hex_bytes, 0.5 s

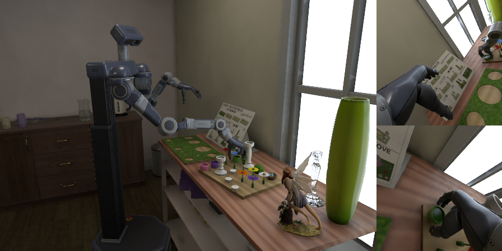R 277 594 1515, 0 100 0, 100 0 2, 60, tips 15 10 124, 24 84 125, 6 84 125, -10 40 66, -21 39 59. L 19 304 1880, 34 94 -7, -92 34 19, 96, tips 15 12 123, 21 -106 124, 4 -106 125, -13 -107 122, -28 -104 102. Base. Camera 638, 0 25 97, 100 2 0

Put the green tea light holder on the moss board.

800800800800800800B527FF8BB80180074E80180074F801800800800800800800800800800800800800000800800800800800800800800800800800800800800800800800800
